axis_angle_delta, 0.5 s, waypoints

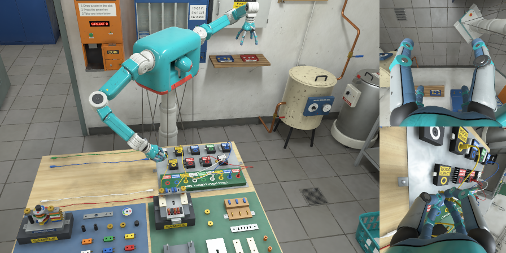R 322 -451 104, 33 57 -76, 89 8 44, 2, tips 0 -3 120, 13 0 121, 0 13 121, -5 0 123. L 326 425 534, 0 0 -100, 0 -100 0, 126, tips 0 73 123, 73 0 123, 0 -73 123, -73 0 123. Base. Camera 1131 -1393 1267, -45 66 -60, 81 59 4

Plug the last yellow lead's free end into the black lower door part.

right position: 3.9 4.5 -3.3; rotation: 0.65 -0.70 0.29 6.0; gripper: 0.0; thumb: 0.0 1.9 -1.5; index: -3.0 0.0 -2.4; middle: 0.0 -2.9 -2.3; ring: 3.3 0.0 -3.0
left position: 0.1 0.0 0.0
base: 0.0 0.0 0.0
